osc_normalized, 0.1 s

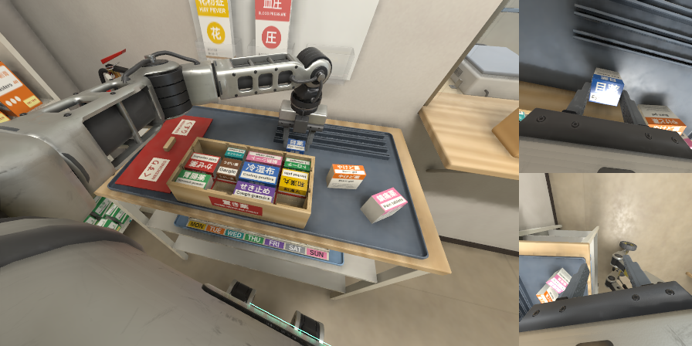R 288 -350 196, 0 -1 -100, -90 -43 0, 62. L 522 91 73, 0 0 -100, 17 -98 0, 52. Base. Head 23 52. Camera 109 30 451, 57 24 -79, 40 -92 0

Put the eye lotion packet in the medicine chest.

[0.000, 0.000, 0.000, 0.000, 0.000, 0.000, -0.13, -0.001, -0.001, 0.011, 0.000, 0.000, 0.000, 0.11, 0.000, 0.000, 0.000, 0.000, 0.000]
